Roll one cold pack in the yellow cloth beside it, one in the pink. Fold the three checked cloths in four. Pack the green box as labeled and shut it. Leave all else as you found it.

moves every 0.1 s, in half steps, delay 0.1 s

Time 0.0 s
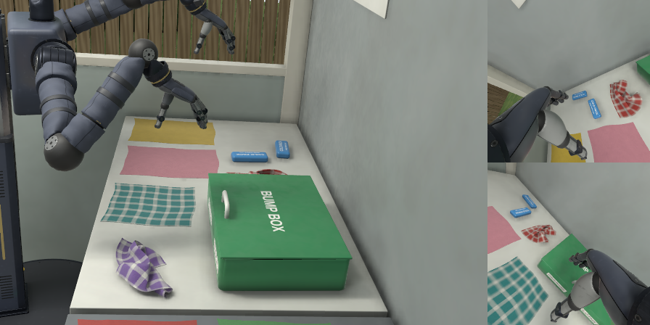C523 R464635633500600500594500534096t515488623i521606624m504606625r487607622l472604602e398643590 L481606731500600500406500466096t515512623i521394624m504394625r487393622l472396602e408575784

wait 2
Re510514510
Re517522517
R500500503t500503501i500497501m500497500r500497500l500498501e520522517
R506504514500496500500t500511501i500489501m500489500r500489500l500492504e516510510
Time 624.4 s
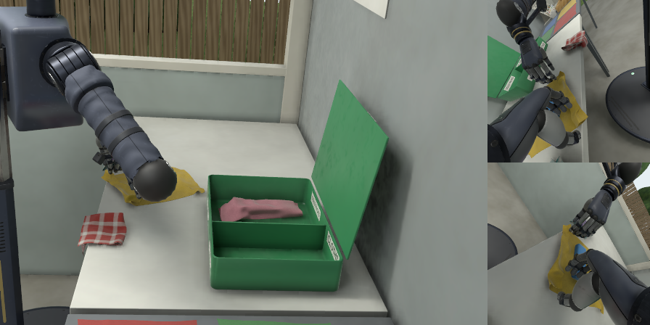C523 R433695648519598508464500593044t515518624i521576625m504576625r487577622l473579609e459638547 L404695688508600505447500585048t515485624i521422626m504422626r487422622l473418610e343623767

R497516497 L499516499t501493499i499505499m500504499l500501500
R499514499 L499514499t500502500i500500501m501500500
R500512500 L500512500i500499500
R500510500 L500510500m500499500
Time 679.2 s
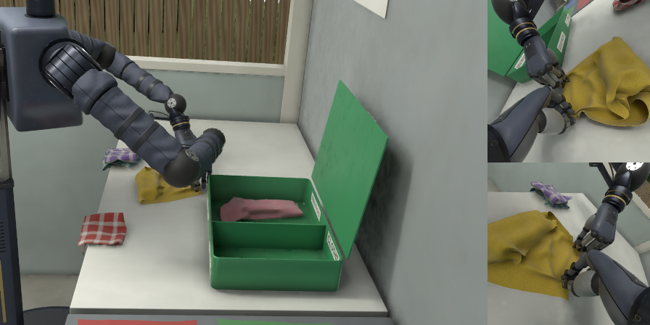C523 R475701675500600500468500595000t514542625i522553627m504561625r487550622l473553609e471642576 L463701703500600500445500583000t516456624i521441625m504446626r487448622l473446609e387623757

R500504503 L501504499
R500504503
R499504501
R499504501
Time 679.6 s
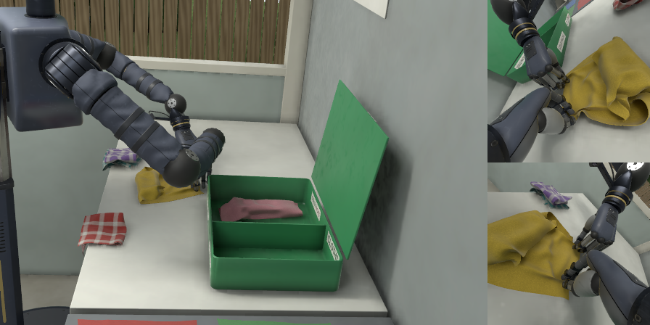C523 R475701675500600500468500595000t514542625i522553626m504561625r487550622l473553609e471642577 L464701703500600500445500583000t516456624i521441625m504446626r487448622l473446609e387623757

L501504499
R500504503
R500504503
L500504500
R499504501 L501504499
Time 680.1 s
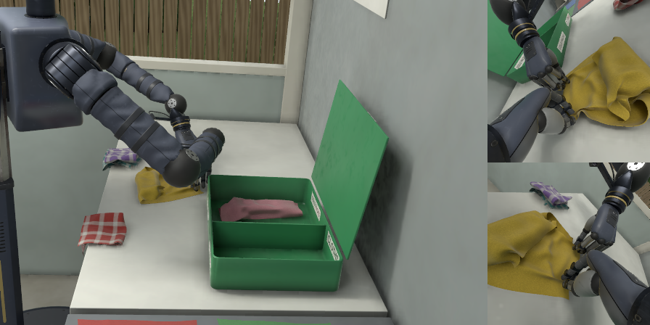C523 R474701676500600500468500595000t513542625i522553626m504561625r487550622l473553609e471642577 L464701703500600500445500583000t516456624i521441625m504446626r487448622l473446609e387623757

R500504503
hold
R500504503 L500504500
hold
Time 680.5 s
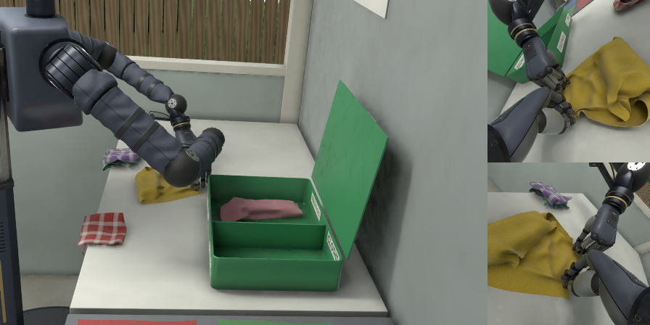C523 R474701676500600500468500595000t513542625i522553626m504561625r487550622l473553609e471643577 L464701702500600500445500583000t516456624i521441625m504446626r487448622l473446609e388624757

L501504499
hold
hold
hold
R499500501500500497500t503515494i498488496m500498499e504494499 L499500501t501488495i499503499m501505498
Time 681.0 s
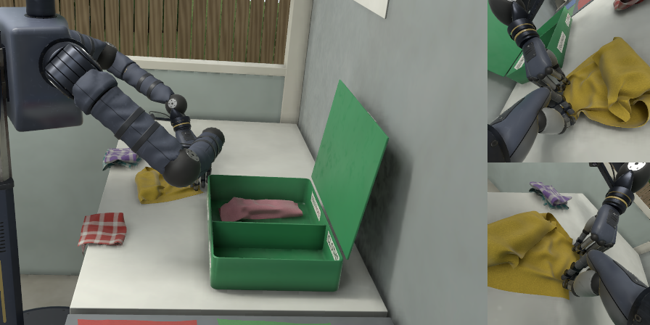C523 R474701676500600500468500595000t513542625i522553626m504561625r487550622l473553609e471643578 L464701702500600500445500583000t516456624i521441625m504447626r487448622l473446609e388624757

R499494501t504521491i498485494m500497498 L499496501501502499500t501482492i499506498m501507497
R497486500503500494500t504521491 L497488500503502494500
R497480497504500493500 L496480499504502493500
R493476496503500492500t506519492m500498500l500499500 L493476496504502493500
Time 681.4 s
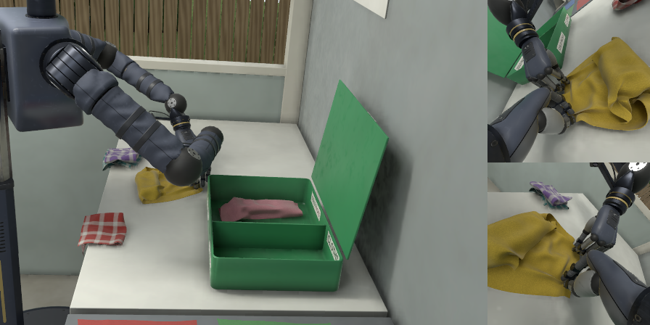C523 R474700677503600500468500595000t511545623i523549625m504559623r487550622l473553609e471641577 L464700702501600501446500584000t516455624i521441625m504447625r487448622l473446609e387623757

R492474497503500492500 L492474494504502493500e494478511
R489474497503500492500 L492474497504502493500e489476514
R487472496503500492500 L489474497504502493500e490478513
R483472497504500490500t508518493 L484472496504504490500
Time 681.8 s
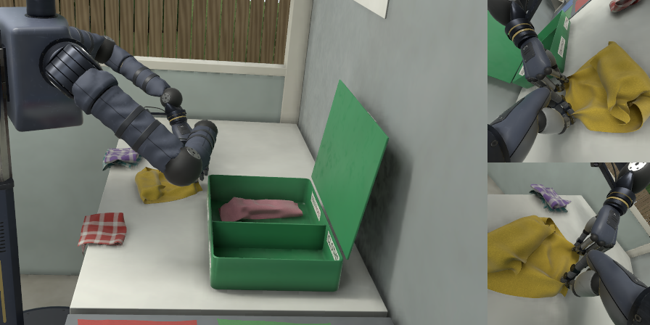C523 R473695676509600503468500595000t509546623i522546624m504560625r487550622l473552609e472640574 L462695702507600505447500585000t516455624i521441625m504447625r487448622l473446609e385618760

R480470494504502487500 L480470494506504489500
R472470492504502487500 L472470492507504490500
R465470490506500486500 L466470489507504490500
R459474487504500484500 L462472487506504489500
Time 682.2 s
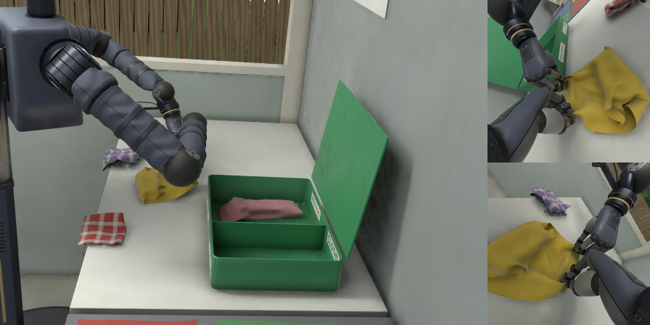C523 R469689675517598506469500595000t509547623i522546624m504560625r487550622l473552609e471639571 L458689701514599509449500586000t516455624i521441625m504447625r487448622l473446609e381614763

R458478486503500486500 L462476487507504487500
R456482487504500487500 L460482489507504487500
R456486487504500487500 L460486489506504489500
R458490489504500487500 L459490487506504492500
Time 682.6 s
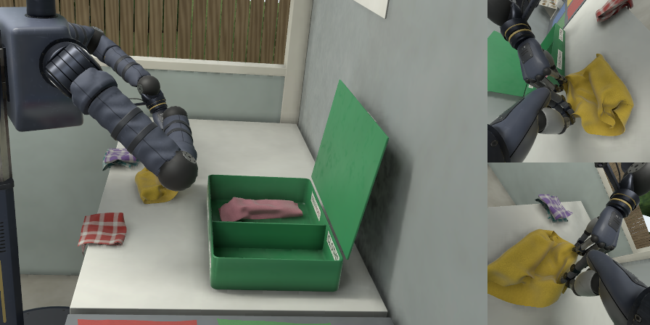C523 R460684672528596509469500595000t509547623i522546624m504561625r487550622l473552609e469641567 L451684698524596513452500587000t516455624i521441625m504447625r487448622l473446609e374613766

R460492489504500487500 L462492487506504492500
R469496492501500490500 L470496490504502493500
R477498494501500493500 L479498493503502494500t501483492
R489498497 L490500499
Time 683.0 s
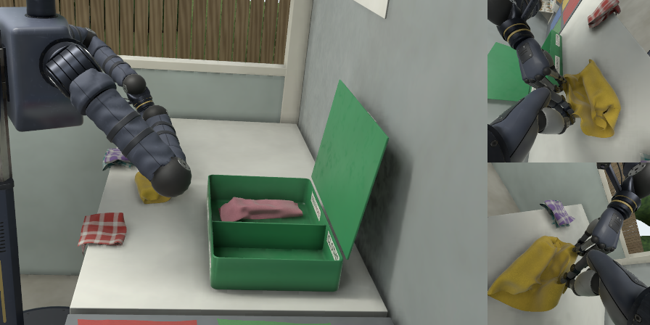C523 R452682670536593512469500595000t509547623i522546624m504561625r487550622l473552609e466644566 L443682696530594516454500589000t516455624i521441625m504447625r487448622l473446609e368615767

L497500500
L500500500
Li500507497
hold
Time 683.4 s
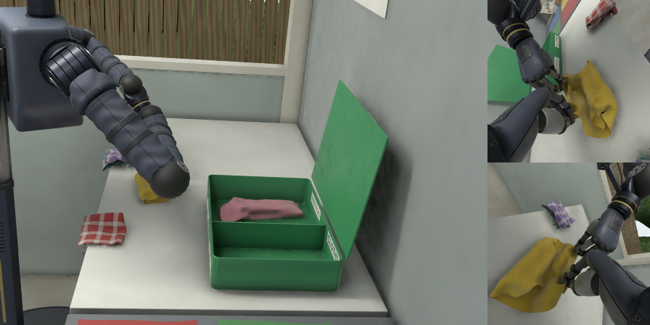C523 R451681669537592512469500595000t509547623i522546624m504561625r487550622l473552609e465645566 L442682696532593516454500589000t516454623i521440625m504447625r487448622l473446609e366616768

R499500499 L499500499
R492502497501500499500 L492500497501500499500t501484493
R483504494501500496500 L484502496503500494500
R472504492503500492500 L473504493503502492500
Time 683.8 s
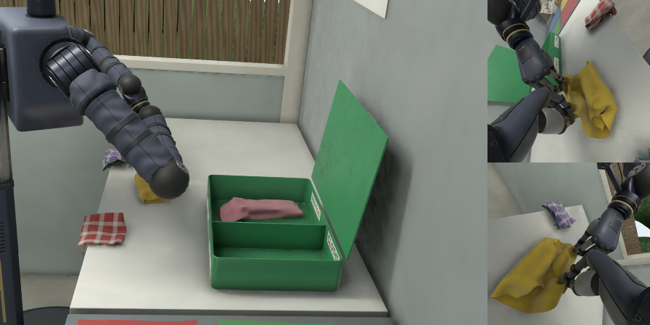C523 R450682669538592512469500595000t509547623i522546624m504561625r487550622l473552609e465645565 L441682695532593517454500589000t516453623i521440624m504447626r487448622l473446609e366616768

R462506490503500489500 L465506490504504490500
R458508489504502487500 L460508489506504489500
R459510487504502484500 L460512489507502487500
R459514487504500484500 L462514487508504486500
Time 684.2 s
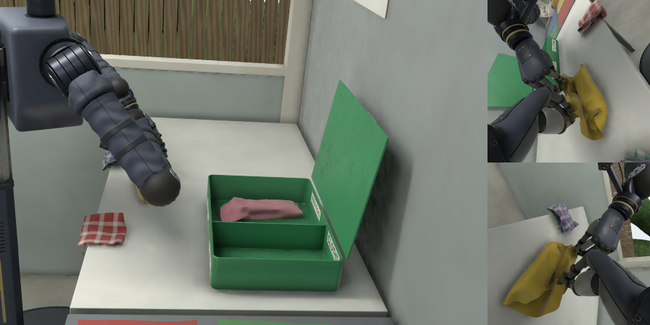C523 R443683667546588514470500595000t509548623i522546624m504561625r487550622l473552609e460650565 L434683693540590519456500590000t516453623i521440624m504447626r487448622l473446609e359620768

R460516489504500484500 L463516489507504484500
R460520489506500483500 L465520490506504486500
R463524489506500483500e462522490 L465524490506504486500
R467526490506500483500e465518490 L467524490507504484500
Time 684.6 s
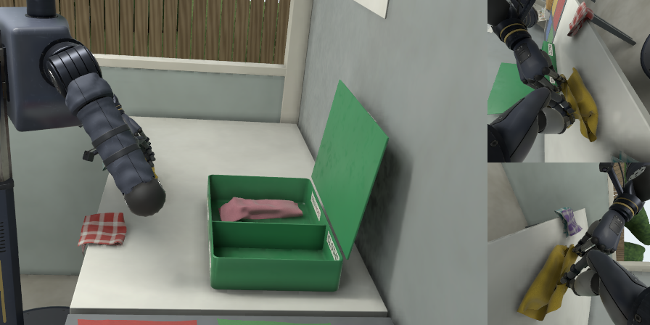C523 R435686665556581518470500595000t509548623i522546624m504561625r487550622l473552609e452656563 L427687691550584522459500591000t516453623i521440624m504447626r487448622l473446609e350625766

R472526492506500483500 L472526492508504486500
R476526493504500484500 L479526493507504487500
R479526493503500486500 L482524496504502490500
R483526494504500487500 L484524496504502490500
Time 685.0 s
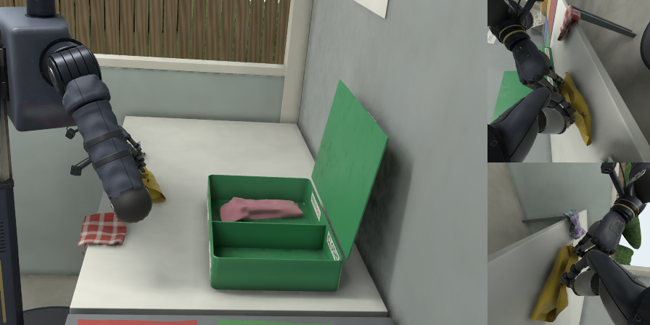C523 R430691663565573520470500595000t509548622i522546624m504561625r487550622l473552609e444659560 L422692689559577525461500592000t516453623i521440624m504447626r487448622l473446609e342631763

R484524496504500487500 L484522496503502489500
R489522494503500489500 L487522496504502490500
R490522496503500492500 L490520499503502492500e487508493
R494518497501500493500 L494516497501502493500e493506496
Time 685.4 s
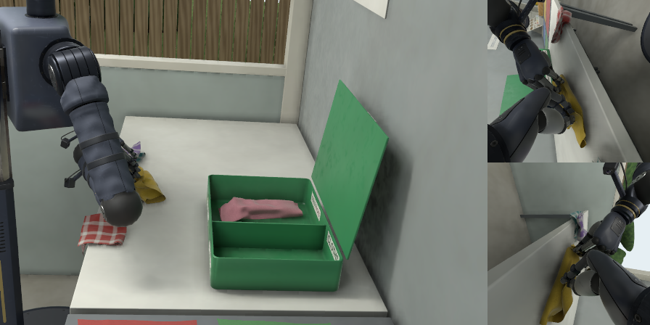C523 R427696662571567522470500595000t509548622i522545624m504562625r487550622l473552609e439661559 L419696689565572526462500593000t516453623i521440624m504447626r487448622l473446609e336634761

R499514499501500496500 L497512500501502496500e493506496
L500506500501502499500
R499502499501500499500 L500502500
hold
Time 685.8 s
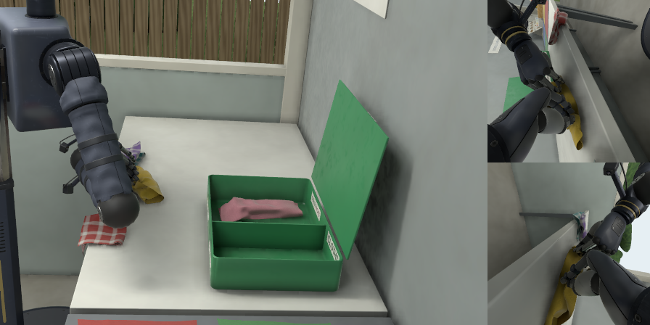C523 R426698662573565523470500595000t509549622i522545624m504562625r487550622l473552609e437662558 L418698689567570526464500593000t516453623i521440624m504447626r487448622l473446609e335635760

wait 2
R500502500 L500502500501500499500
R499502499 L497504500
R496504499499500499500 L494506497500500497500
R494504497500500497500 L492506497501500496500
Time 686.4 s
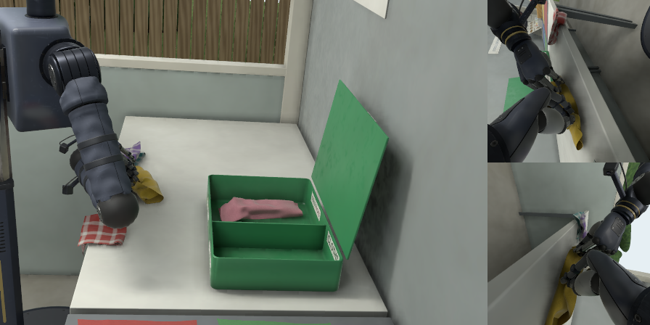C523 R426699662573564523470500595000t509549622i522545624m504562625r487550622l473552609e437662558 L418698688567569526464500593000t516453623i521440624m504447626r487448622l473446609e335635760

R493506496 L492508497503500494500
R492506494501500499500 L492508497
R490506496500500497500 L490508496501500496500
R492506497500500497500 L492508497501500496500
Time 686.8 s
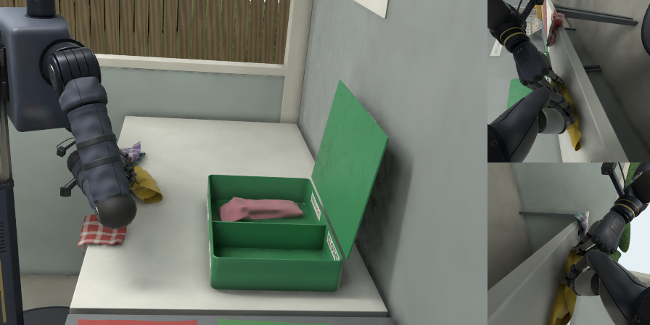C523 R424700661574563523470500595000t509549622i522545624m504562625r487550622l473552609e436663557 L416699688570567527464500593000t516453623i521440624m504447626r487448622l473446609e332637758

R496504499 L493506499503500497500
R497502500 L494504500501500499500
hold
R500500500 L500504500
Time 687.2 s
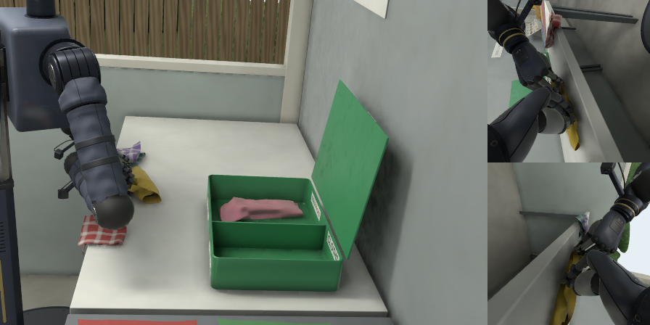C523 R423700661575562523470500595000t509549622i522545624m504562625r487550622l473552609e435663557 L415700687571564528464500593000t516453623i521440624m504447625r487448622l473446609e330638757

hold
L500502500
Rt508515494 Lm500506497
R500500497t508506498i499498499m500498499r500504500l499505500 L499502501t500493497i500504499m500501499r500496500l499496500
Rt507489502i500511502m500503500r500512500l498510500 L497502503t499509500i500497500m500491499r500488500l499490501
R500500494t506478502i500518502m500507500r500516500l499517500 L497502503t499521501i500492501m500486500r500484500l500489500
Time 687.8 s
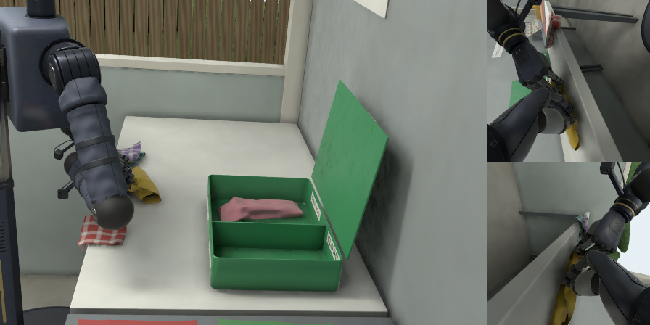C523 R423700660575562523470500595000t509548622i522545624m504562625r487551622l473552609e434663557 L415700687571564528464500593000t516453623i521439624m504447625r487447622l473445609e330638757

R500500494t507475502i500524501m500507500r501511500l500513500 L497500506t498523501i500491501m500485500l500491500
R501500493t508476501i499523498r500509500l500509500 L496498504t499516501i500494501r500493500l501492499
R501500493501500499500t502491500i499511499l501505500 L496498504l500494500
R500500492t500499500i499502500 L496500504
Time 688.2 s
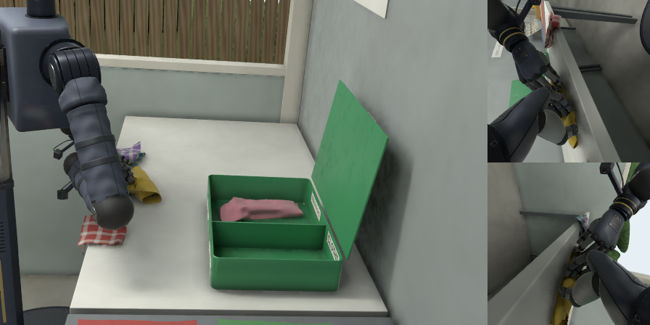C523 R423700659575562523470500595028t515525624i521567625m504569625r488566622l472569609e435662556 L414701688571565528464500593027t515474624i521431625m504432625r487432622l473433609e329637757

R500502492i500498501 L497500506
Rt499503500
R501500496 L497500503t500499500m500501500
hold
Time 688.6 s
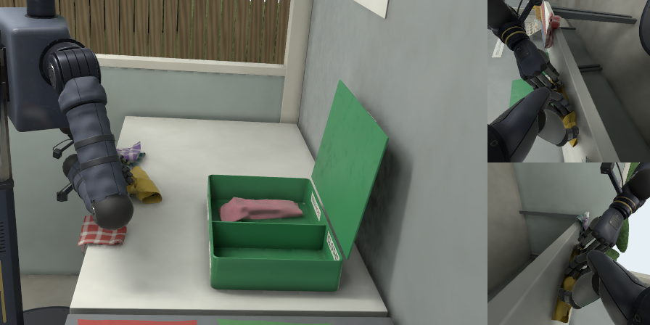C523 R423700658575561524470500595031t515524624i521569625m504569625r487569622l472571609e435661554 L413700689571564528464500593030t515476624i521431626m504430625r487431622l473429609e328636757

hold
hold
hold
hold
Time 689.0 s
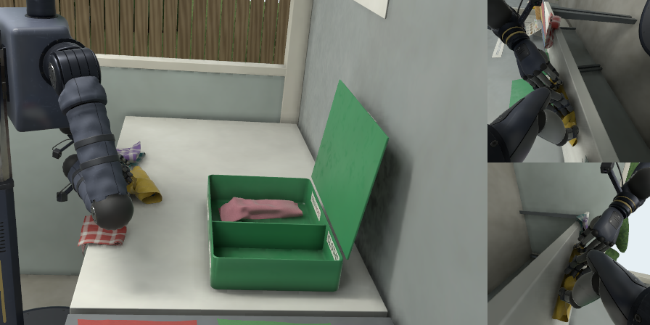C523 R423700657575561524470500595030t515525624i521569625m504569625r487569622l472571609e435661554 L413701689571564528464500593029t515475624i521431626m504431625r487431622l473429609e327636757

hold
R494500500499500501500 L496500499
R489500497 L489500497
R484498496500500503500 L482498496499500501500
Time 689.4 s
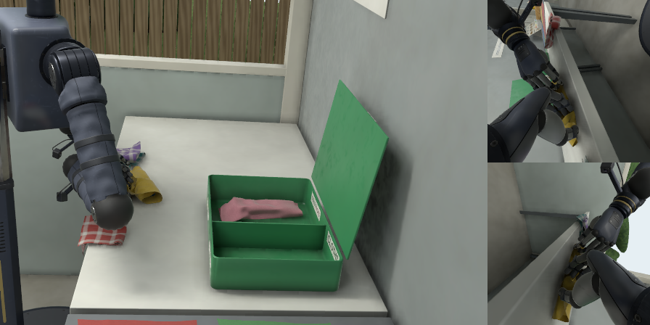C523 R423700657575562524470500595030t515525624i521569625m504569625r487569622l472571609e434661554 L413701689571564528464500593029t515475624i521431626m504431625r487431622l473429609e327636757

R482498493500500503500 L477498494499500504500
R484498490499500504500 L479498496
R490496490499500504500 L486496497499498504500
R500492489499500507500 L494492497497494506500
